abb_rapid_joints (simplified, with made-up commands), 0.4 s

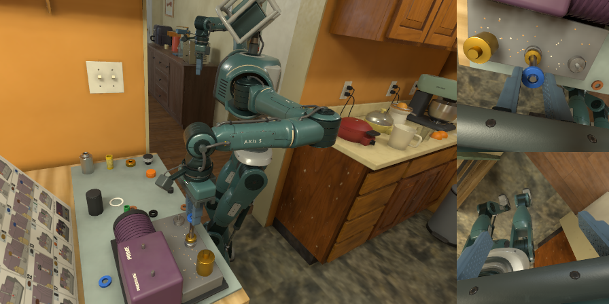R joints -1 123 35 136 -44 86 -125, 252 -243 346, 0 0 -100, 0 -100 0, 110. L joints 86 124 -91 109 91 -85 15, 180 592 160, 0 0 -100, 50 -87 0, 27. Torso joints 466. Base. Camera 157 1067 604, -8 -88 -47, -99 1 13
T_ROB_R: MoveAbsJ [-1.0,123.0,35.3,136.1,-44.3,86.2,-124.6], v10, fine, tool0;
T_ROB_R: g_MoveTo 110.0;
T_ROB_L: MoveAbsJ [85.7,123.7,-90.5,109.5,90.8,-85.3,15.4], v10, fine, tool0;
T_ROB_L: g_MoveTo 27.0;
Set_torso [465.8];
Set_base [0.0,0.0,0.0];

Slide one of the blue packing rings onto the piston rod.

T_ROB_L: MoveAbsJ [84.6,122.3,-99.0,108.4,88.3,-76.3,15.9], v150, fine, tool0;
T_ROB_L: g_MoveTo 22.4;
